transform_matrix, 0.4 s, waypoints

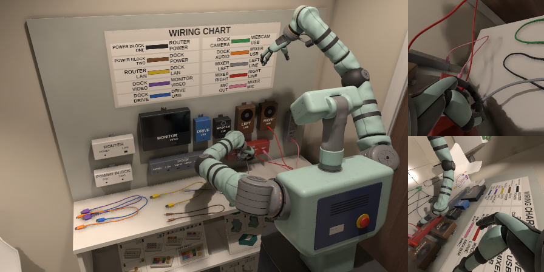R 535 -82 606, 44 -29 -85, 27 94 -19, 81, tips 13 -10 103, 18 89 104, 3 90 105. L 619 -36 78, 33 0 -94, 0 100 0, 0, tips 15 -30 90, 18 -46 91, 6 -38 53. Base. Camera -504 613 921, 82 -31 -48, -35 -94 1
right matrix: -0.855 0.272 0.442 0.535 0.148 0.944 -0.293 -0.082 -0.497 -0.185 -0.848 0.606; gripper: 0.081; thumb: 0.013 -0.010 0.103; index: 0.018 0.089 0.104; middle: 0.003 0.090 0.105
left matrix: -0.943 -0.003 0.334 0.619 -0.004 1.000 -0.004 -0.036 -0.334 -0.005 -0.943 0.078; gripper: 0.000; thumb: 0.015 -0.030 0.090; index: 0.018 -0.046 0.091; middle: 0.006 -0.038 0.053
base: 0.000 0.000 0.000

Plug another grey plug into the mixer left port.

right matrix: -0.855 0.272 0.442 0.534 0.148 0.944 -0.293 -0.082 -0.497 -0.185 -0.848 0.606
left matrix: -0.942 -0.003 0.334 0.623 -0.004 1.000 -0.003 -0.035 -0.334 -0.004 -0.942 0.078; thumb: 0.017 -0.038 0.087; index: 0.017 -0.037 0.086
